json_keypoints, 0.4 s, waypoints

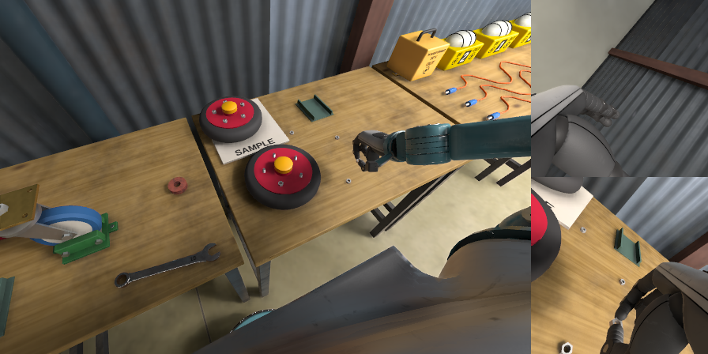R 383 -435 63, 8 -3 -100, 95 -29 8, 2, tips 18 34 106, 19 57 108, 6 45 63. L 434 438 631, 100 -9 2, -8 -96 -26, 96, tips 15 12 123, 21 -106 124, 4 -106 125. Base. Head -25 54. Camera 134 -31 534, 53 -25 -81, -42 -91 0
{"right": {"points": [373.3, -431.1, 182.9, 372.0, -431.8, 62.4, 393.1, -438.1, 64.3], "thumb": [17.8, 33.9, 106.2], "index": [18.9, 57.3, 108.4], "middle": [6.2, 44.8, 62.7]}, "left": {"points": [314.4, 448.7, 628.1, 429.4, 382.5, 616.0, 438.3, 494.3, 645.9], "thumb": [15.1, 11.9, 123.1], "index": [21.2, -105.6, 124.3], "middle": [4.1, -106.2, 125.3]}, "base": [0.0, 0.0, 0.000], "head": [-0.438, 0.941]}

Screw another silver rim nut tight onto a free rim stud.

{"right": {"points": [385.8, -388.7, 208.0, 398.5, -398.3, 88.7, 418.3, -397.4, 92.4], "thumb": [18.0, 39.6, 103.4], "index": [19.9, 50.5, 104.9], "middle": [6.2, 44.3, 63.3]}, "left": {"points": [314.5, 448.6, 628.2, 429.5, 382.4, 616.0, 438.5, 494.1, 645.9]}}
